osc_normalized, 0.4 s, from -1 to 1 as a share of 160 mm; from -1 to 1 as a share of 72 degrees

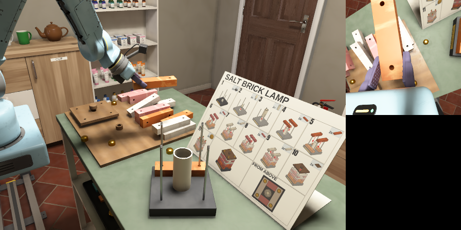R 508 -100 228, 68 -22 -70, -30 -95 1, 40. Base. Camera 119 -842 544, 51 73 -46, 83 -56 2

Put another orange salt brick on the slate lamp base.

[-0.136, -0.546, 0.076, 0.001, -0.003, -0.058, 0.17, 0.000, 0.000, 0.000]
